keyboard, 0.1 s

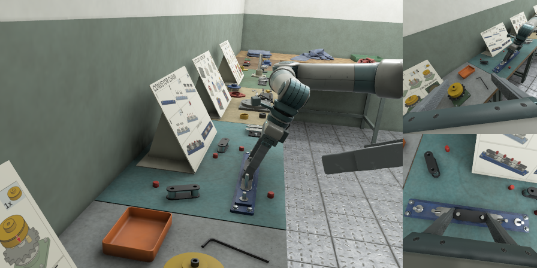R 168 451 1013, -38 92 8, 20 0 98, 92. L 224 183 470, -67 44 60, 71 12 69, 128. Base. Camera 488, 2 32 95, 100 -6 0

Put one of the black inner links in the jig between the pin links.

R> f1 z14
